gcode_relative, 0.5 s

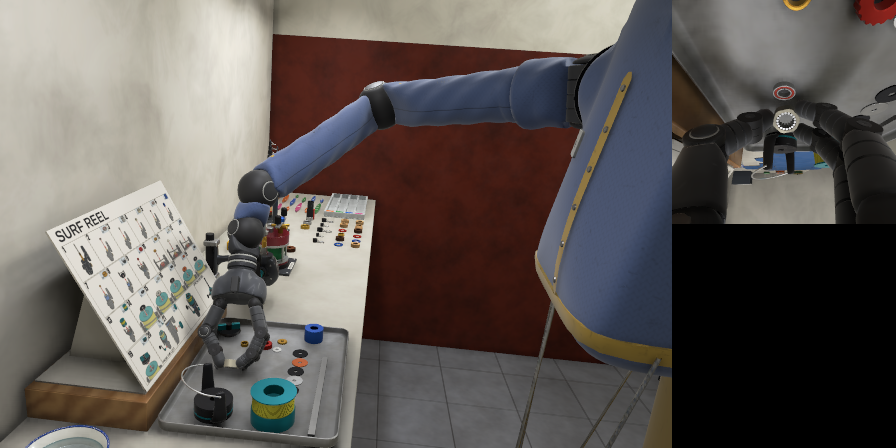R 710 -67 34, -12 59 -80, -99 -13 6, 22, tips 0 -23 176, 15 21 178, -15 22 178. Base. Camera 376 808 578, 16 -95 -27, -98 -18 7

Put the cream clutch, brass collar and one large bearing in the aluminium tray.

G91 G1 X-0.3 Y5.8 Z0.3 A0.2 B-0.1 C0.1 S7.0
